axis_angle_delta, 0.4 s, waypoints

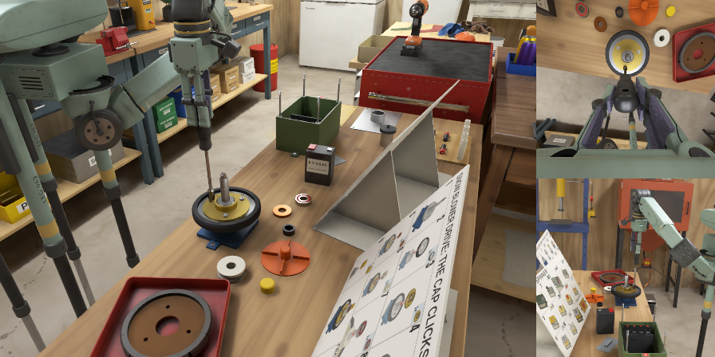R 569 -123 281, 0 -1 -100, -8 -100 1, 31. Base. Camera 856 -794 570, -20 83 -53, 98 22 -2

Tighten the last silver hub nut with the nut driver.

position: -0.1 -0.3 -0.3; rotation: 0.00 0.00 -1.00 56.0; gripper: 2.2
base: 0.0 0.0 0.0
